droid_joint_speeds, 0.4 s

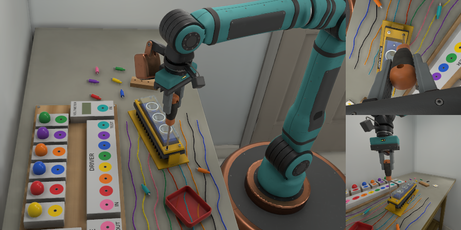R joints -21 -4 93 0 91 70, 579 202 224, 0 0 -100, 75 66 0, 30. Camera 772 1084 971, -17 -74 -65, -99 13 10

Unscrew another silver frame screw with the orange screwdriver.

[0.00, 0.00, 0.00, 0.00, 0.00, -2.08, 0.81]
